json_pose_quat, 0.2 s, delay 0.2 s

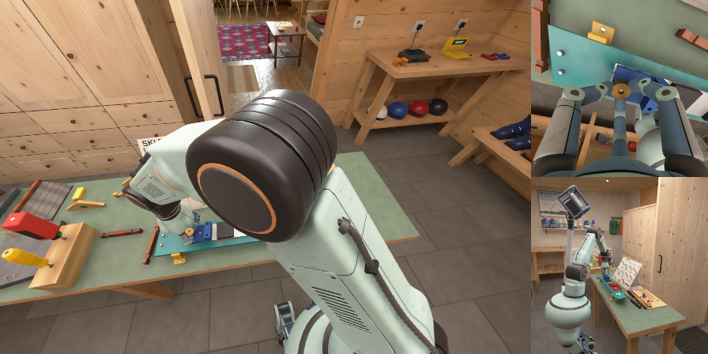R 311 410 97, 0 -1 -100, -21 -98 1, 21, tips 0 -18 146, 19 11 146, -13 9 147. Base. Head -9 52. Camera 47 199 678, 61 -9 -78, -15 -99 0
{"arm": {"position": [0.311, 0.410, 0.097], "rotation": [0.004, 0.995, -0.103, 0.001], "gripper": 0.021, "thumb": [0.000, -0.018, 0.146], "index": [0.019, 0.011, 0.146], "middle": [-0.013, 0.009, 0.147]}, "base": [0.000, 0.000, 0.000], "head": [-0.150, 0.901]}

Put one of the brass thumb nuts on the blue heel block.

{"arm": {"rotation": [0.004, 0.987, -0.160, 0.001], "gripper": 0.031, "thumb": [0.000, -0.024, 0.146], "index": [0.024, 0.015, 0.146], "middle": [-0.019, 0.012, 0.147]}}
